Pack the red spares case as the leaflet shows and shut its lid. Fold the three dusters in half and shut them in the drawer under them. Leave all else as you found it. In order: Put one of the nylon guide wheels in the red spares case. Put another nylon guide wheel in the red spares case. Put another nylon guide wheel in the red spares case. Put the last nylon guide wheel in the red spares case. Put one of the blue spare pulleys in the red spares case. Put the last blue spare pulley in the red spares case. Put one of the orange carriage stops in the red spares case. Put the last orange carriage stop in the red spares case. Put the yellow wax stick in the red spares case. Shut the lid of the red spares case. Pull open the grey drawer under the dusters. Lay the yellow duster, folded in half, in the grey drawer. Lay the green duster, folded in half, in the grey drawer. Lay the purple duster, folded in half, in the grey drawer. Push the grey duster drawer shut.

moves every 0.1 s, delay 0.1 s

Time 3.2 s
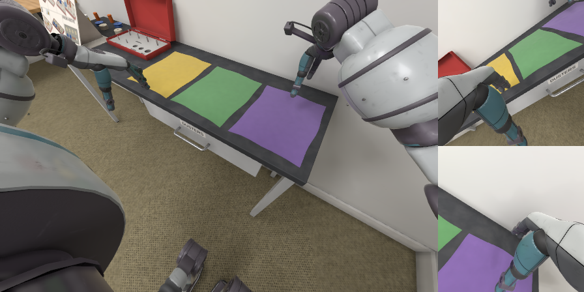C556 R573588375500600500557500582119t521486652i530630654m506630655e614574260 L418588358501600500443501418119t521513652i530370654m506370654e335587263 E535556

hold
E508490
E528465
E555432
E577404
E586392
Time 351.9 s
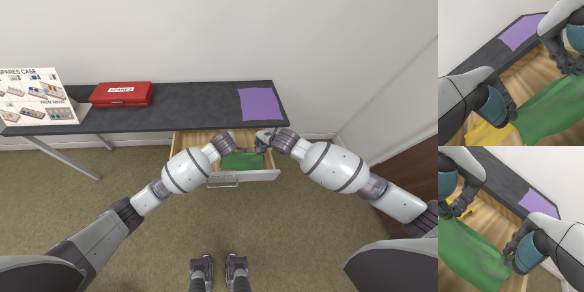C556 R551678362500600500486500599000t522538653i533556653m506558653e640614257 L507680360500600500494500400001t520461653i526442653m506438651e413646268 E498556

R499512515 L500512515
R499513515 L499513515
R500513514 L499513514
R499514513 L499514513
R499515512 L500515512
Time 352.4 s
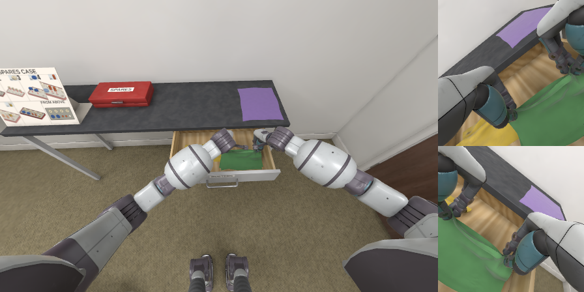C556 R551686369500600500486500599000t522538653i533556653m506558653e635618261 L507687368500600500494500400001t520461653i526442653m506438651e416646270 E498556

R500516511 L500516511
R500516511 L500516511
R500516510 L499515511
R499514509 L499514510e502498504
R499512508 L499512508e501498504
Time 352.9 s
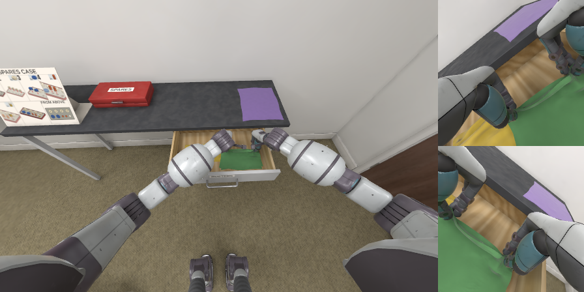C556 R550694375500600500486500599000t522538653i533556653m506558653e630622263 L507696374500600500494500400001t520461653i526442653m506438651e418646272 E498556

R501509506 L500509506
R500507504 L500507503
L500503502
hold
hold
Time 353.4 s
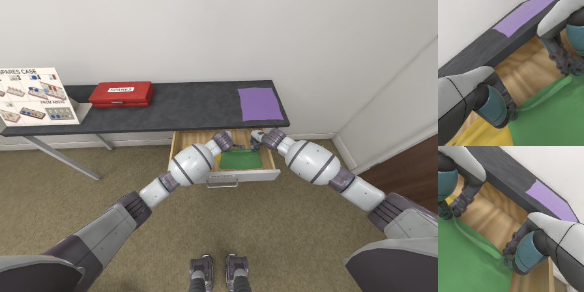C556 R551697377500600500486500599000t522538653i533556653m506558653e628623264 L507699376500600500494500400001t520461653i526442653m506438651e419645272 E498556

hold
R500502502t502521494i496493497m500497498 L500501501t503478493i502511495m500499500
R500503503t501511497i497504500m500507500 L500503503t502488497i503498500m500492502
R500503503t500501500i499518502m500518501 L500503504t502500500i503483502m500484503
R500502504t500496501i500523502m500515501 L500502503t501505500i502482501m500483502
R500501504t501493502i499523500m500517501 L501501503t501509501i502479501m500489501
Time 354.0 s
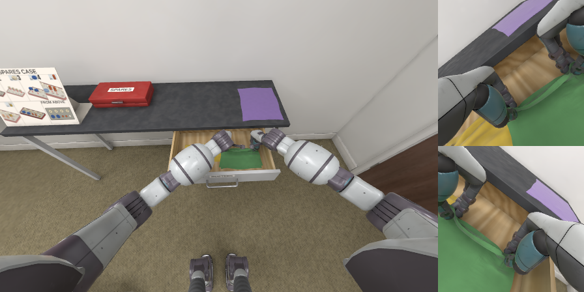C556 R551698378500600500486500599006t521541652i531565655m506570654e627623265 L507700377500600500494500400008t521458652i529433654m506426654e419645273 E498556

R500500503t500495501i499513500m500509501 L501501503t500506501i501489500
R500500502i499504500m500505500 L501500503
R500500502i500499500 L501500503
R500500502 L501499502
L501499502
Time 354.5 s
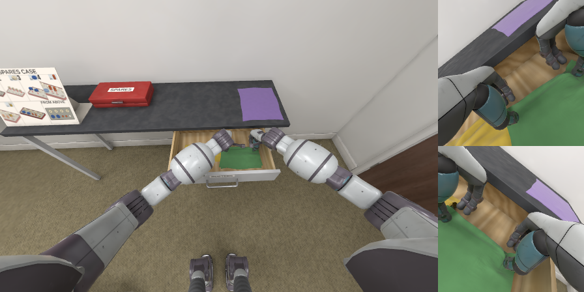C556 R551698380500600500486500599026t521535653i530582655m506581654e627623266 L507700379500600500494500400027t521466653i530418655m506419654e421645274 E498556

L501500501i500501500
hold
hold
hold
R500496500 L500495500
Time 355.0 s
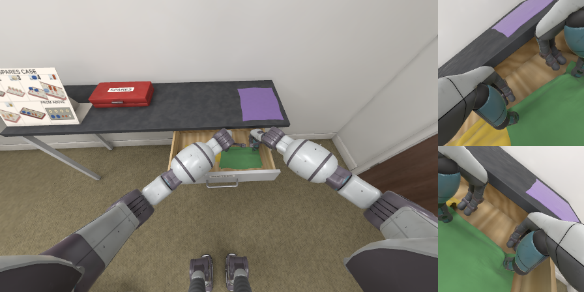C556 R551698380500600500486500599026t521535653i530581655m506581654e627623266 L507700379500600500494500400026t521466653i530419654m506419654e421645274 E498556

R500491500 L500490500
R500484501 L500484500
R500480500e508490504 L499481500
R500474500 L500475500
R500471500 L500472500e496494508
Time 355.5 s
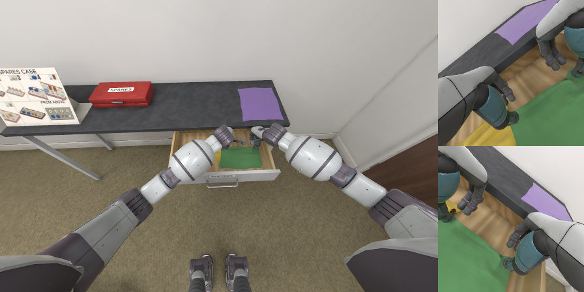C556 R551689380500600501486499599026t521535653i530581655m506581654e630620267 L507691379500600501494501400026t521466653i530419654m506419654e420644275 E498556

R501470500 L501470499e496493509
R502469500 L500470499e497494509
R501469500 L500470499e498495509
R501469500 L500470500
R502469500 L500470500
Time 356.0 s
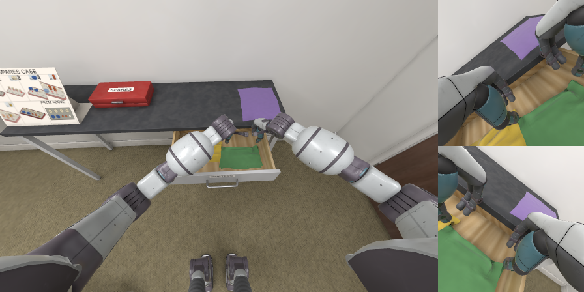C556 R551672380500600501486499599026t521535653i530581655m506581654e634614269 L508674379500600501494501400026t521466653i530419654m506419654e418641280 E498556

R502470501 L500470500
R504471504 L500470503
R506472508 L500471506
R507477510500499501500 L501475508e502490514
R507481510 L501480509
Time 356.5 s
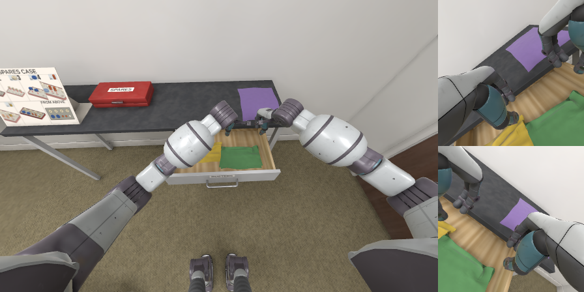C556 R554657383500600501485499599026t521535653i530581655m506581654e637608272 L508659381500600501494501400026t521466653i530419654m506419654e419637286 E498556

R506486508 L500485507
R504490506 L500489505
R502494503
L500498501
hold
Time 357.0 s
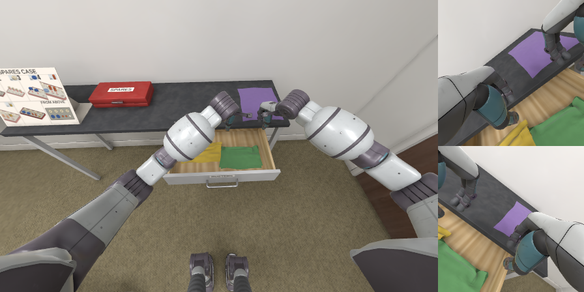C556 R555653385499600501485499599026t521535653i530581655m506581654e637606273 L508654383500600500494500400026t521466653i530419654m506419654e420635289 E498556

hold
hold
B500496500
B500490500
B500483500
B500476500
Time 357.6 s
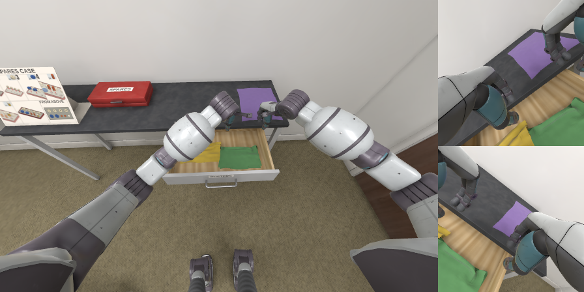C556 R556653385500600501485499599026t521535653i530581655m506581654e638606273 L508654383500600500494500400026t521466653i530419654m506419654e421635289 E498556

B500471500
B500468500
B500466500
B500466501
B500468501
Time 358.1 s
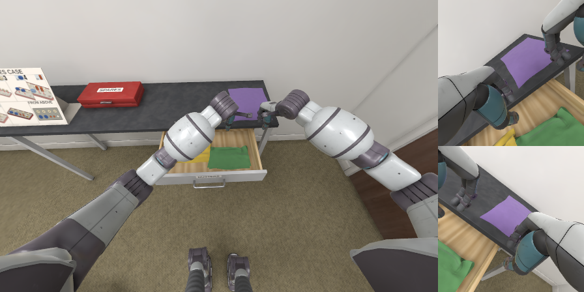C556 R555653385499600501485499599026t521535653i530581655m506581654e637606273 L508654383500600500494500400026t521466653i530419654m506419654e420635289 E498556

B500472500
B500477500
B500483500
B500490500
hold
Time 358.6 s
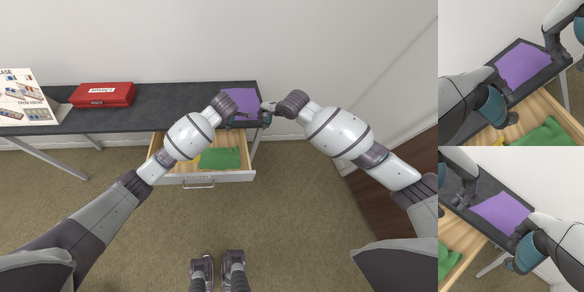C556 R555653385499600501485499599026t521535653i530581655m506581654e637606273 L508654383500600500494500400026t521466653i530419654m506419654e419635289 E498556

hold
R498500505 L498500506i500499500m500499500 B500500500
R499500512t500496500i500504500m500504500 L500501512t500504500i500495500m500496500
R501501520t500493500i500507500m500507500 L502501519t500507500i500492500m500492500
R501502525t500490500i500510500m500510500 L502501525t500510500i500490500m500490500
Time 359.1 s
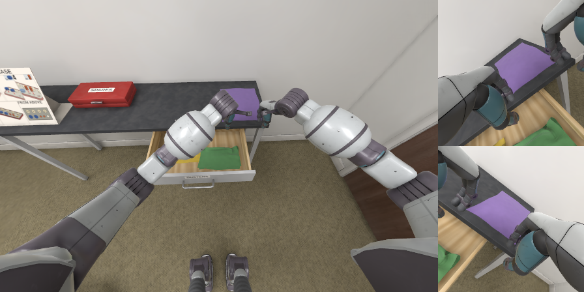C556 R555653390499600501485499599033t521531653i530585655m506585654e635607276 L508654388500600500494500400034t521469653i530415654m506415654e421634291 E498556

R500502531t500489500i500511500m500511500 L500501532t500511500i500489500m500489500
R499502535t500489500i500511500m500511500 L499502536t500511500i500489500m500489500
R499501537t500491500i500509500m500509500 L500502538t500509500i500492500m500492500
R500502538m500505500 L501502538e511485519
R500502538 L501502538e511483519
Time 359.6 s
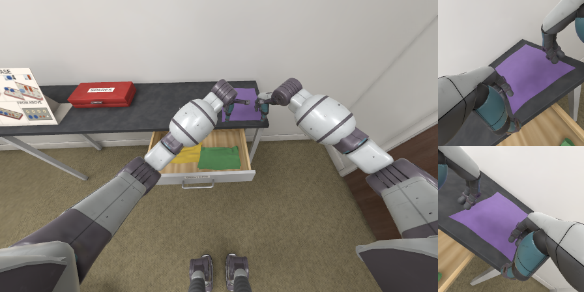C556 R555654408499600500485500599063t521517653i530600655m506600654e625608288 L508655406500600499494499400063t521484653i530401655m506400654e428627300 E498556

R500501537 L500501538
R499501537501501499500 L500501538
R499503537 L500502538
R499503537e478493524 L500503538
R500504537 L500503538
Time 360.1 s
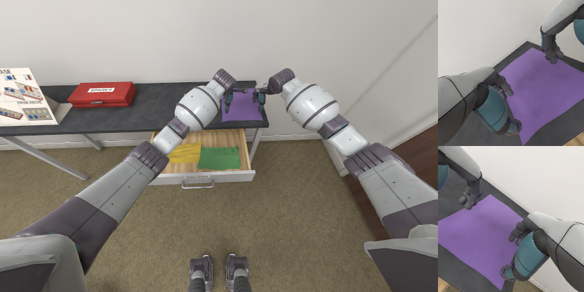C556 R555655428500600500485500599064t521516653i530600655m506600654e613606301 L508656427500600499494499400064t521484653i530400655m506400654e437617310 E498556

R501508536 L501508536
R501513533 L501512534
R500514529 L500514530
R500512525 L501511526
R500509518 L501509519e513483511
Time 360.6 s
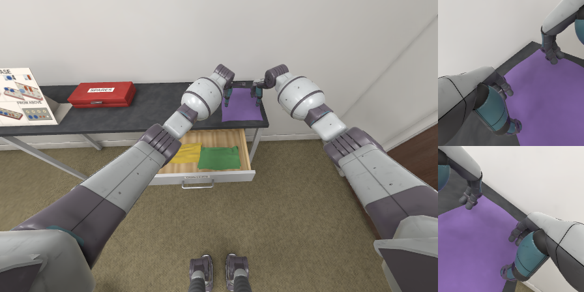C556 R555661445500600499485500599064t521516653i530600655m506600654e598603312 L508662444500600499494499400064t521484653i530400655m506400654e450606318 E498556

R500506512 L500506513e507485509
R501504506 L499503507e503492504
Le501499501
hold
L500500500
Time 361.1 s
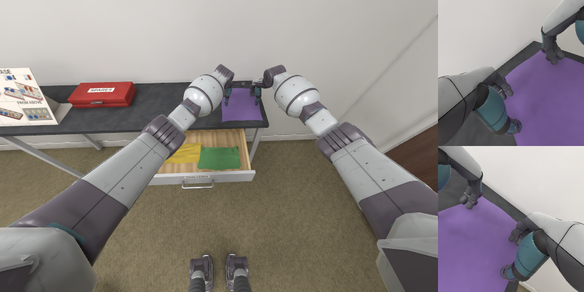C556 R555663449500600500485500599064t521516653i530600655m506600654e595603314 L508664448500600500494500400064t521484653i530400655m506400654e452602321 E498556

hold
R500501500 L501502500
R500504500 L501504500e498497502
R500506500 L501506500500501500500e496496503
R500507500 L499507500e497496502
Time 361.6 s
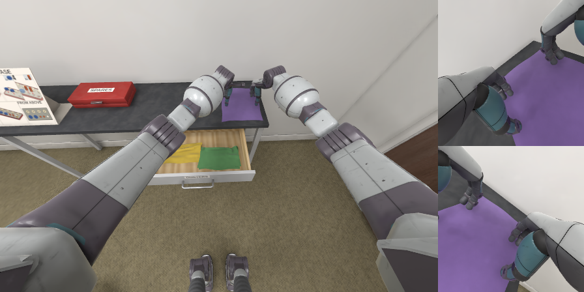C556 R555664449500600501486499599064t521516653i530600655m506600654e595603314 L508665448500600501494501400064t521484653i530400655m506400654e451601321 E498556

R500508500 L500509500e501499501
R501507501 L500507500500500500500
R501507500 L501507499
R501504500 L500504500
R500502500
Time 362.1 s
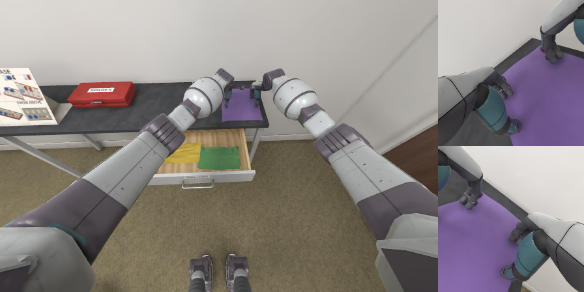C556 R555667449500600501485499599064t521516653i530600655m506600654e594604314 L508669448500600500493500400064t521484653i530400655m506400654e452601321 E498556

L500501500
hold
hold
hold
R500502500 L500502500
R500503500 L500503500
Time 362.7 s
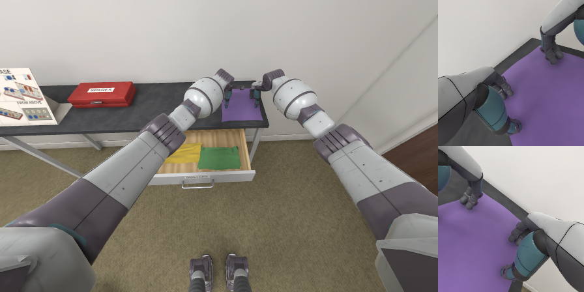C556 R555668449500600501486499599064t521516653i530600655m506600654e593604314 L508669448500600500493500400064t521484653i530400655m506400654e452601321 E498556

R500504500 L500504500
R500505500 L500505500
hold
Rt501499500
hold
Ri499499500
Lt501501500
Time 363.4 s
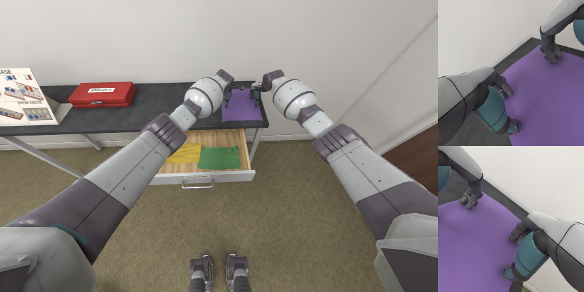C556 R555668450500600501485499599064t520516653i529600655m506600654e593604315 L508670448500600500493500400064t521484653i530400655m506400654e453600322 E498556

Rm501500500
Rt502499500
hold
Lm500500501
Ri500499500
Lt502501500
Rt503499500
hold
Rm499500500
hold
Rt502501500i500498499m499498500 Lt501499500i500502500m500502500
Rt501505500i500495500m500495500 Lt500495500i500505500m500505500
Ri500495500
Ri500495500m500495500 Li500505500m500505500
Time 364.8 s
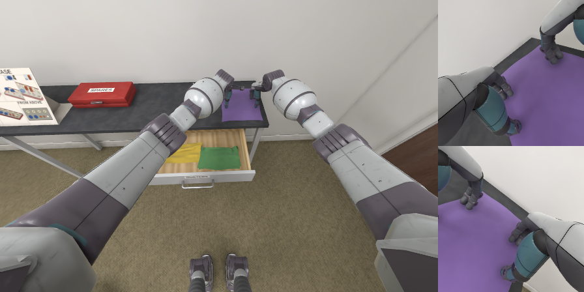C556 R555668449500600501485499599061t521517653i530597654m505599654e593604315 L508670448500600501493501400062t521484653i530403655m506401655e452601322 E498556

Rt500504500i500495500m500495500 Lt501495500i500505500m500501500
R500505499500500500500t500504500i500495500m500495500 L499506500i500505500
Ri500495500 Lt501495500i500505500
Rt500504500i500495500m500495500 L500505500t501500500i500505500
Rt500504500i500495500m500495500 Li500505500m500501500
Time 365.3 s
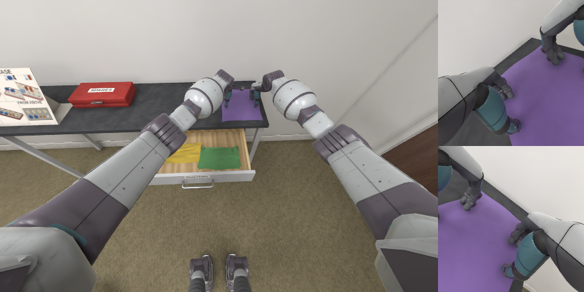C556 R555668450500600501485499599051t521521653i530592655m505594654e593605315 L508670449500600501493501400056t521482653i530410655m506401655e453601322 E498556

Ri500495500m500495500 Li500505500
R501506500t500505500i500494500m500495500 L499506500i500505500
Ri500494500m500495500 Li500505500
Rt500506500i500493500m500495500 Li500505500
Ri500498499m500494500 Li500506500
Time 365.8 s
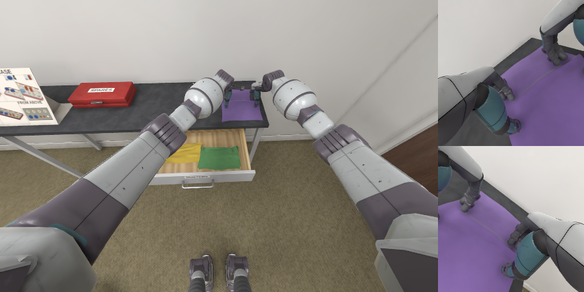C556 R555668450500600501485499599045t521522653i530589655m505587655e593604315 L508670449500600501493501400053t521483653i530416655m506401655e453601322 E498556

R500506500t500506500m500495500 Li500507500
Rt500506500m500494500 Lt501495500i500504499m500502500
R501505501t500506500m500494500 Lt501485499i500510497m500505499
R501505501t501507500m500494500 Lt502476497i500516495m500508499
Rt500507499i500501500m500494499 Lt502474495i500515495m500508498
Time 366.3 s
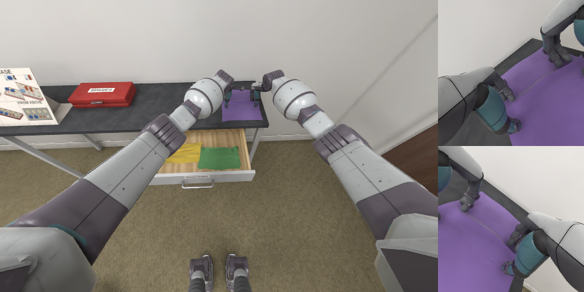C556 R555668449500600501485499599037t521526654i530587654m506578655e593604315 L508670448500600501493501400045t521480653i530424654m506405654e452601322 E498556

Rt500508499m500494499 L500505502t502476495i499511496m500507498
Rt500508499m500494499 Lt501486497i499508498m500508499
Rm500495500 L500504501i500506499m500507499
Ri500501500m500496500 L499505500t500495500i500506500m500507500
Rt500508499m500496500 Lt500494499i500507499m500507500
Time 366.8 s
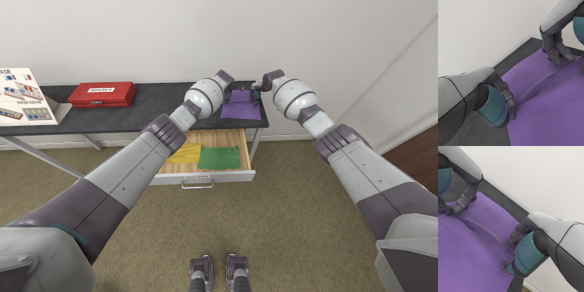C556 R555668449500600500485500599031t521528654i530588654m506569654e593604315 L508670449500600501493501400006t523453649i529438650m506415652e453601321 E498556

Rt500508499m500495500 L499505500t500493498i500508498m500506499
L500506500t501492498i500509497m500507499
Rt500508499i500501500m500495500 Lt501491498i500510497m500507499
Rm500495500 L499506500i499511497
Rt500508500 L499507500t502490497i499512496m500504500
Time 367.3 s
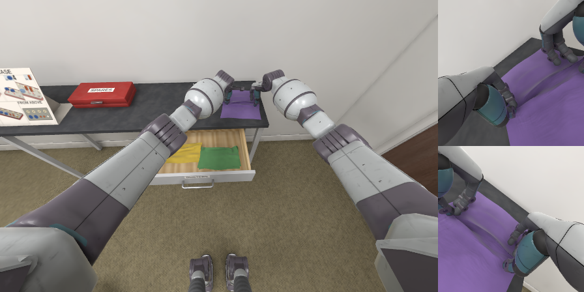C556 R555668449500600501485499599025t521531654i530589654m505563655e593604315 L508670449500600501493501400000t522452650i530439652m506424652e453601322 E498556

R500506501 Lt502488496i498513495m500504500
Rt501508499 L499507500t502487496i499513495
Rt501506499 Lt503486496i499513495m500503500
Rt501514497i500494500m501495498 Lt503485495i500514494m500502500
R500506502t502522494i500489498m501492496 Lt503484495m500503500
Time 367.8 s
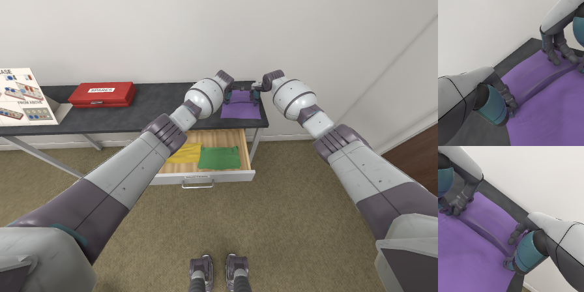C556 R555668449500600501485499599022t521533654i530589654m505562655e594604315 L508670449501600501493501400000t521452651i531441653m506429652e453601322 E498556

Rt503528491i500485497m501490495
Rt502522492 Li494508496
Rt501514495m501494497 L499506501t504486495m500502499
Rt500513496i500498499 L498506501i495509496m500502500
Ri500498500 Li499512495
